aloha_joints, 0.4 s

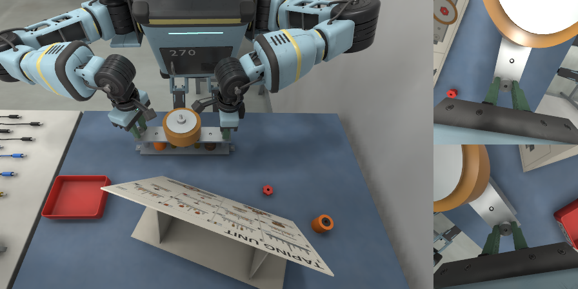R joints 123 47 -87 122 96 -94 -167, 422 -189 105, 0 0 -100, 89 -47 0, 25. L joints 142 24 -109 110 108 -75 167, 441 74 105, 0 0 -100, -100 4 0, 25. Torso joints 389. Base. Camera 837 -9 652, -53 8 -84, 9 100 4
[2.471, 0.423, -1.909, 1.919, 1.877, -1.302, 2.919, 0.23, 2.146, 0.828, -1.525, 2.129, 1.675, -1.633, -2.922, 0.23, 0.389, 0.000, 0.000, 0.000]

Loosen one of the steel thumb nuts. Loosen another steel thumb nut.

[2.471, 0.425, -1.910, 1.918, 1.877, -1.303, 2.921, 0.36, 2.148, 0.822, -1.527, 2.125, 1.673, -1.640, -2.924, 0.36, 0.389, 0.000, 0.000, 0.000]
